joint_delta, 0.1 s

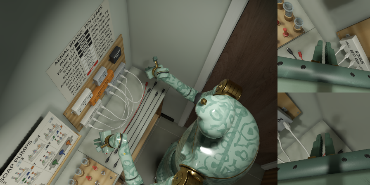R joints 17 8 -2 111 18 -101 61, 531 -328 208, 63 -32 -71, -48 -88 -3, 8. L joints 31 24 -30 112 37 -112 115, 552 246 245, 68 23 -70, 60 -71 36, 8. Torso joints 396. Base. Camera 171 392 1593, 22 -36 -91, -87 -49 -2

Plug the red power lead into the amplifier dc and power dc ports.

R458508493465442577544501 L473466468439422482564501 B500500500
